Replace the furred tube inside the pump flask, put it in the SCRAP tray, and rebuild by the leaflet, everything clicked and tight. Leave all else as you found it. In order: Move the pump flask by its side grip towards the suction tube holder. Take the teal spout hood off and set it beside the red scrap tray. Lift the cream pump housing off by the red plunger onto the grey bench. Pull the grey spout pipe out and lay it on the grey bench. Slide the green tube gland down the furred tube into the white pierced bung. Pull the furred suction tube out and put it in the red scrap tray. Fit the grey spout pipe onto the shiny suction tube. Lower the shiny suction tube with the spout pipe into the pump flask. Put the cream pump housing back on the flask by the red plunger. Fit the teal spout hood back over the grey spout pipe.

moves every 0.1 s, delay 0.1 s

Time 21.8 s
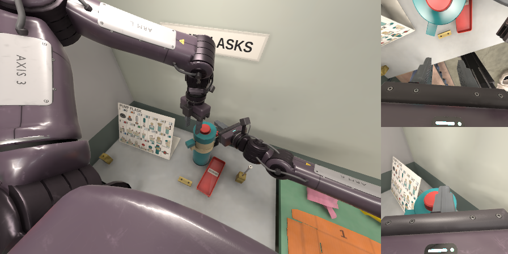C551 R529616353454525585588500548000e618572248 L502610338493599486564493424050e440511322

R481508491508500504500 L495539518510513495500e488533517
R485505493506500503500 L496529514507510496500e491527512
R490504494504500502500 L497518508505507497500e493520507
R495501496503500502500 L498508503e496511504
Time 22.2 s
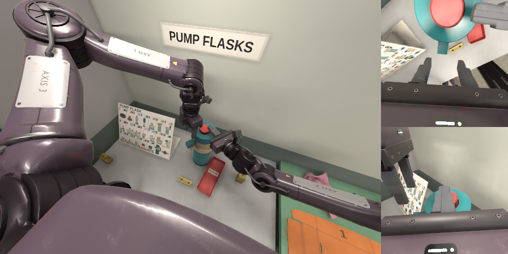C551 R522619350453514587588499547000e615581250 L500625345499600498549499413050e435524328

hold
L501499499
hold
R499500500 L500501499
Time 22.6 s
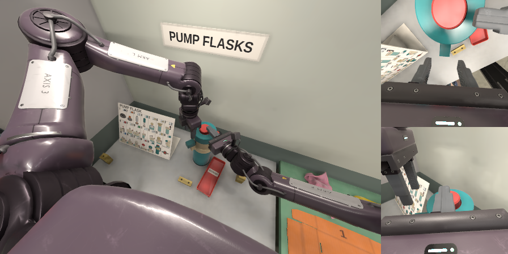C551 R521619349453512587588500547000e613583251 L500627346500600500548500412050e434527329

R496504504 L500507499
R494509509500499500500 L500517498
R493512512 L500528498e505522509
R493513512 L501534499501500499500e505528510
